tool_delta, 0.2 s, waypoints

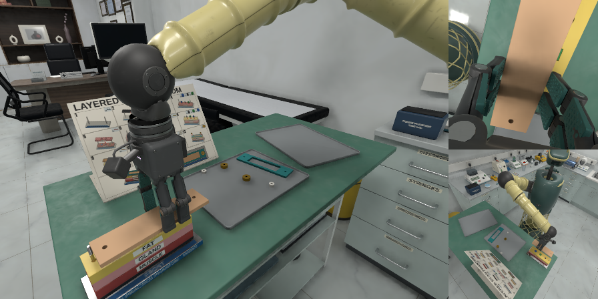R -112 281 331, 0 100 1, -68 -1 73, 55. Camera 431, -1 44 90, 100 2 0

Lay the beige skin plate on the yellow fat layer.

R502499500500501499488
